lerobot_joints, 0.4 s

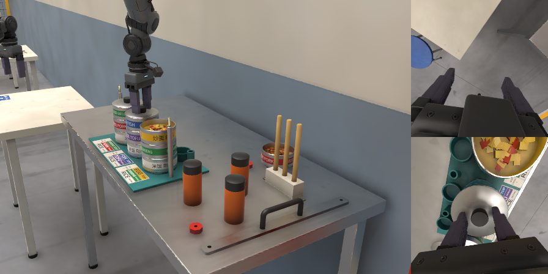R joints 72 97 -122 118 -44 -19 9, 200 -484 175, 0 -1 -100, -100 -6 0, 48. L joints -29 -5 10 128 4 -99 -15, 257 296 179, 0 0 -100, 0 -100 0, 94. Torso joints 680. Base. Camera -748 -1339 583, 78 50 -38, 54 -84 0
{"right_j1.pos": 72.4, "right_j2.pos": 97.0, "right_j3.pos": -121.6, "right_j4.pos": 118.3, "right_j5.pos": -43.7, "right_j6.pos": -19.4, "right_j7.pos": 9.1, "right_grip.pos": 51, "left_j1.pos": -29.0, "left_j2.pos": -4.8, "left_j3.pos": 9.8, "left_j4.pos": 128.5, "left_j5.pos": 3.7, "left_j6.pos": -99.1, "left_j7.pos": -14.6, "left_grip.pos": 100, "t1.pos": 679.8, "forward.pos": 0.0, "left.pos": 0.0, "turn_left.pos": 0.0}

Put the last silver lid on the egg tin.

{"right_j1.pos": 73.1, "right_j2.pos": 98.6, "right_j3.pos": -119.6, "right_j4.pos": 120.1, "right_j5.pos": -46.8, "right_j6.pos": -19.4, "right_j7.pos": 9.8, "right_grip.pos": 51, "left_j1.pos": -29.0, "left_j2.pos": -4.8, "left_j3.pos": 9.8, "left_j4.pos": 128.5, "left_j5.pos": 3.7, "left_j6.pos": -99.1, "left_j7.pos": -14.5, "left_grip.pos": 100, "t1.pos": 679.8, "forward.pos": 0.0, "left.pos": 0.0, "turn_left.pos": 0.0}
